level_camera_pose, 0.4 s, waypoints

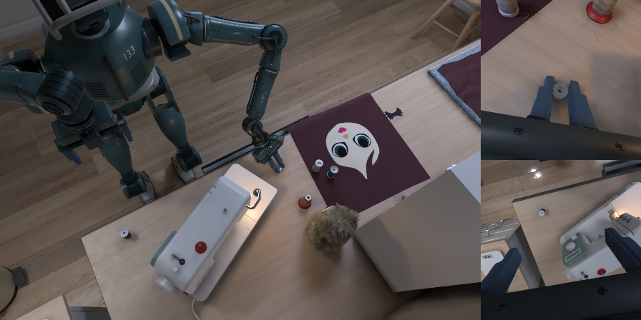R -288 692 338, 0 100 0, 87 0 49, 110. L 186 1192 506, 54 70 -46, -64 -1 -77, 19. Camera 1208, 3 91 41, 100 -3 0
R428673335500600500587500549110 L546798377554570454436499423019

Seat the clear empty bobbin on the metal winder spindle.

R428673334 L545790377553571454435499424014
